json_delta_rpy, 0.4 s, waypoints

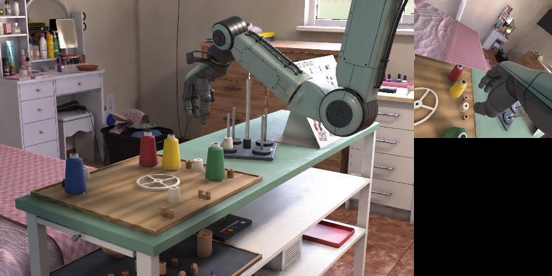R 576 -68 168, 5 -2 -100, 86 -50 6, 40, tips 19 27 149, 31 86 150, 8 86 150, -13 49 80. Base. Camera -245 1083 464, 55 -80 -25, -82 -57 1

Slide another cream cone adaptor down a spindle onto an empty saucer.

{"arm": {"position": {"x": -62.7, "y": 132.1, "z": -17.7}, "rotation": {"roll": 0.7, "pitch": 1.6, "yaw": -0.5}, "thumb": {"thumb_x": 0.0, "thumb_y": -0.5, "thumb_z": 0.0}, "ring": {"ring_x": 0.0, "ring_y": 0.2, "ring_z": -0.3}}}
